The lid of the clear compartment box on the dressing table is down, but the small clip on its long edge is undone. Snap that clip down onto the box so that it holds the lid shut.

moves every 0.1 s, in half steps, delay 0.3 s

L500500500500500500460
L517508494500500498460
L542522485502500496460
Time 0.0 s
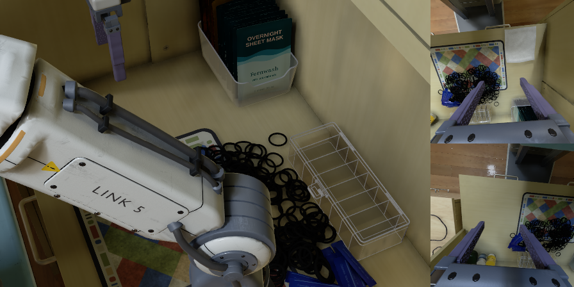C550 R503670319500600500459500591080e445561316 L459671437500600500459500591080e409562408

L576538473503500494460
L601550465503500492500
L618560459503500490500
L626564458505498489500
L629564456506498487500
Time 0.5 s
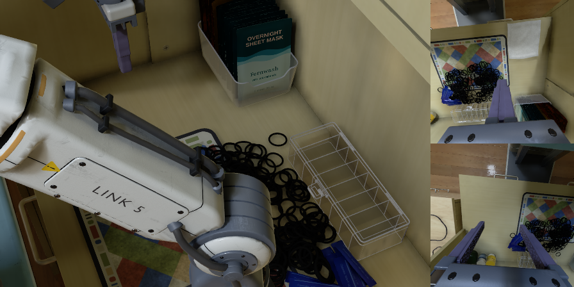C550 R503670319500600500459500591080e445561316 L466675434502600501459500591000e414563409

L631564456506500487500
L631564454504500486500
L631566454504500486500
L629566454504500486500
L629566456506500487500
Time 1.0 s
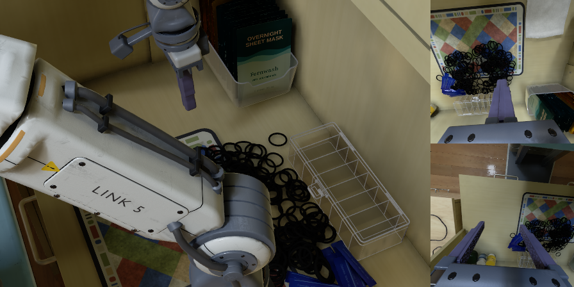C550 R503670319500600500459500591080e445561316 L494689425510599505459499591000e439573410

L631564456505500489500
L631564456505498489500
L622560457504498488500
L610554462504500488500
L588542471503500490500
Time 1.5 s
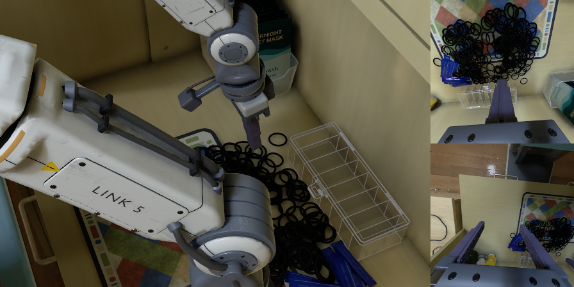C550 R503670319500600500459500591080e445561316 L521703416517598509458499591000e458589406

L565530480503500492500
L540518489
hold
hold
hold
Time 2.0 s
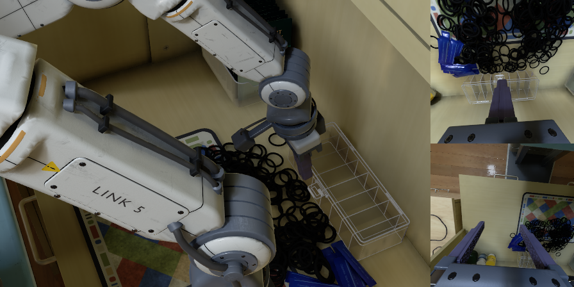C550 R503670319500600500459500591080e445561316 L538711410523597511458500591000e468602402

hold
L506518501
L510534499
L510550499500502500500
L508552499
L506550501
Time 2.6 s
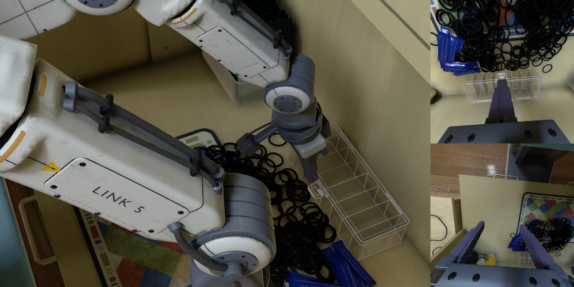C550 R503670319500600500459500591080e445561316 L539713409523597511458500591000e469605401

L504546501
L504536502
L506528503
L507518505
L509512505
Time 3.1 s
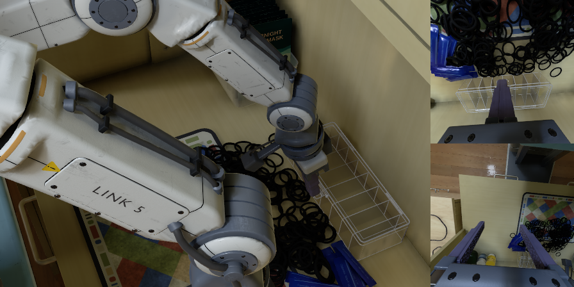C550 R503670319500600500459500591080e445561316 L541723409523597511458500591000e472612402

hold
hold
hold
hold
hold
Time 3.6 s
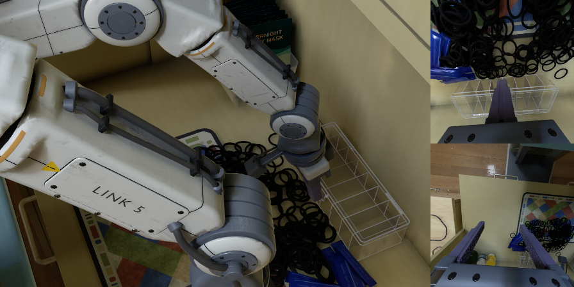C550 R503670319500600500459500591080e445561316 L542726410523597511459500591000e473615402

L483488492500500500540
L466472484500500500540
L449448475500500500540
L441426472500500500540
L441410474500500500540
L444404477
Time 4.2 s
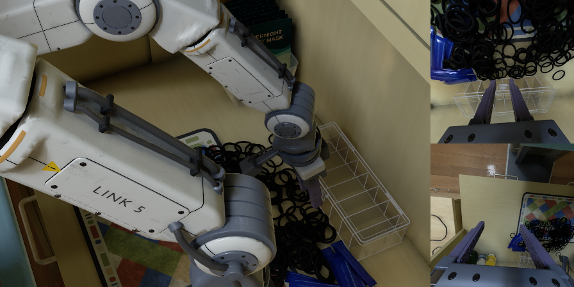C550 R503670319500600500459500591080e445561316 L538723408523597511459500591040e471609401

L456414480
L470434486
L483460492
L490480497
hold
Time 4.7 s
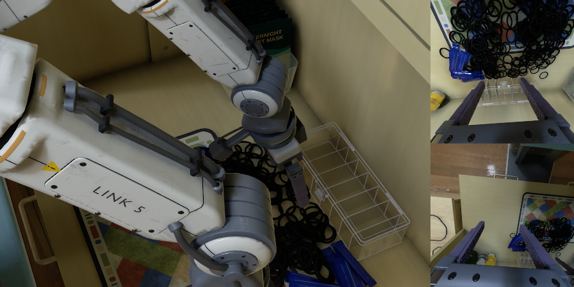C550 R503670319500600500459500591080e445561316 L528705404524596511459500591080e461592398

hold
L500500500
hold
hold
hold
